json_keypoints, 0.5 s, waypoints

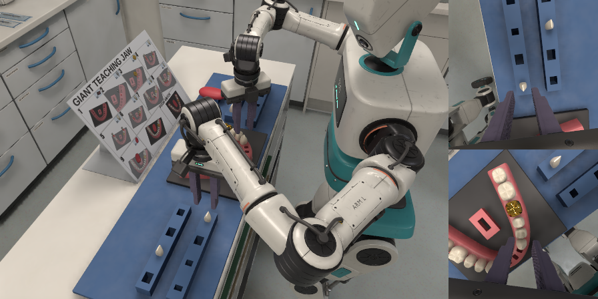R 389 0 112, 1 0 -100, -82 -58 0, 32. L 434 297 127, 0 0 -100, 99 -13 0, 32. Base. Camera 298 786 799, 13 -70 -70, -98 -19 0
{"right": {"points": [388.1, 0.4, 232.3, 409.8, 15.0, 112.4, 367.6, -15.0, 112.3]}, "left": {"points": [434.3, 297.1, 246.5, 459.7, 293.9, 126.5, 408.4, 300.5, 126.6]}, "base": [0.0, 0.0, 0.000]}

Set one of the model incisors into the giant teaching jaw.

{"right": {"points": [435.5, -116.5, 233.8, 462.0, -115.6, 114.0, 410.3, -117.8, 113.7]}, "left": {"points": [434.7, 296.6, 246.7, 460.1, 293.5, 126.6, 408.8, 300.1, 126.7]}, "base": [-0.1, -0.1, 0.000]}
